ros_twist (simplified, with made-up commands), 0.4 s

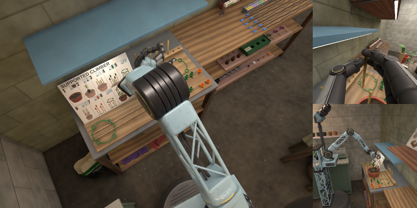R 873 -122 1198, 55 -83 -12, -83 -55 0, 4, tips 0 -12 175, 30 -1 174, 0 15 179, -30 94 176. Base. Camera 209 182 2051, 40 -16 -90, -44 -90 -3

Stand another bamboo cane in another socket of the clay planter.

twist: {linear: {x: -0.047, y: 0.136, z: -0.036}, angular: {x: 0.11, y: 0.08, z: -0.72}}
gripper: {position: 0.000}
thumb: {thumb_x: 0.000, thumb_y: 0.000, thumb_z: 0.000}
index: {index_x: 0.000, index_y: 0.000, index_z: 0.000}
middle: {middle_x: 0.000, middle_y: 0.000, middle_z: 0.000}
ring: {ring_x: 0.000, ring_y: 0.000, ring_z: 0.000}
cmd_vel: {linear: {x: 0.000, y: 0.000}, angular: {z: 0.000}}
